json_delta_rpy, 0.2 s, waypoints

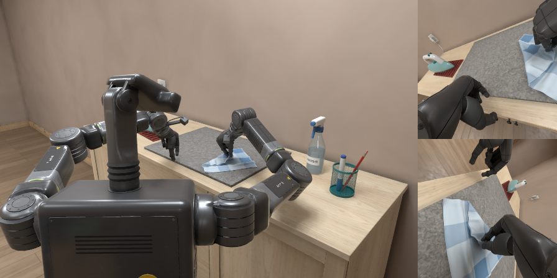R 685 -256 52, 27 -23 -94, 61 79 -2, 0, tips 14 43 125, 20 51 126, 7 44 67, -10 40 60, -21 40 54. L 667 -31 60, -3 -10 -99, -99 16 1, 23, tips 15 -20 124, 15 -73 126, 6 -44 75, -10 -40 66, -21 -39 60. Camera -501 -185 566, 94 1 -35, 1 -100 -2

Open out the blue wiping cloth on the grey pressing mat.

{"right": {"position": {"x": 0.8, "y": 1.2, "z": 3.5}, "thumb": {"thumb_x": 2.5, "thumb_y": 16.9, "thumb_z": -5.8}, "index": {"index_x": -1.1, "index_y": -16.3, "index_z": -6.6}, "middle": {"middle_x": 0.0, "middle_y": 0.0, "middle_z": -3.0}, "ring": {"ring_x": 0.0, "ring_y": 1.0, "ring_z": -2.0}, "little": {"little_x": 0.0, "little_y": 0.0, "little_z": -2.0}}, "left": {"position": {"x": 0.1, "y": -0.1, "z": -0.1}, "thumb": {"thumb_x": 0.0, "thumb_y": -0.4, "thumb_z": -0.5}, "index": {"index_x": -0.5, "index_y": -0.5, "index_z": -0.3}, "middle": {"middle_x": 0.0, "middle_y": 0.0, "middle_z": 0.1}, "ring": {"ring_x": -0.1, "ring_y": -0.1, "ring_z": -0.7}, "little": {"little_x": 0.2, "little_y": -0.1, "little_z": -0.5}}}
